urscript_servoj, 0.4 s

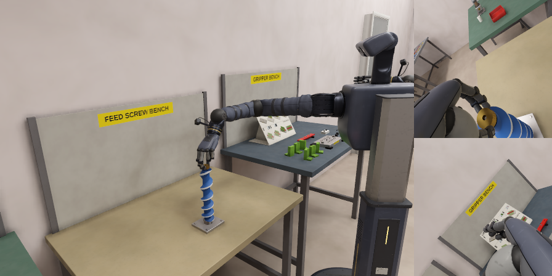R joints 39 25 -3 136 -114 70 -88, 438 -66 594, -1 100 -6, 100 1 5, 96, tips 15 -12 123, 21 106 124, 4 106 125, -13 107 122, -28 104 102. L joints 78 57 98 92 -89 -56 9, -113 742 295, 1 0 -100, 92 -40 1, 26, tips 15 -26 124, 24 -67 125, 6 -68 125, -10 -41 57, -22 -41 52. Torso joints 777. Camera -1236 565 731, 95 14 -27, 13 -99 -4
servoj([0.6822, 0.4320, -0.0588, 2.3785, -1.9823, 1.2257, -1.5417]) # right
rq_move(0) # right
set_thumb([0.015, -0.012, 0.123]) # right
set_index([0.021, 0.106, 0.124]) # right
set_middle([0.004, 0.106, 0.125]) # right
set_ring([-0.013, 0.107, 0.122]) # right
set_little([-0.028, 0.104, 0.102]) # right
servoj([1.3695, 0.9874, 1.7089, 1.6105, -1.5551, -0.9722, 0.1564]) # left
rq_move(185) # left
set_thumb([0.015, -0.026, 0.124]) # left
set_index([0.024, -0.067, 0.125]) # left
set_middle([0.006, -0.068, 0.125]) # left
set_ring([-0.010, -0.041, 0.057]) # left
set_little([-0.022, -0.041, 0.052]) # left
set_torso([0.777])

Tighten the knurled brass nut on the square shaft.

servoj([0.6814, 0.4329, -0.0572, 2.3790, -1.9804, 1.2256, -1.5421]) # right
servoj([1.3353, 1.0817, 1.7618, 1.7333, -0.9697, -1.1885, -0.9215]) # left
rq_move(224) # left
set_thumb([0.016, -0.038, 0.121]) # left
set_index([0.023, -0.060, 0.123]) # left
set_middle([0.006, -0.062, 0.123]) # left
set_ring([-0.010, -0.043, 0.056]) # left
set_little([-0.021, -0.041, 0.052]) # left
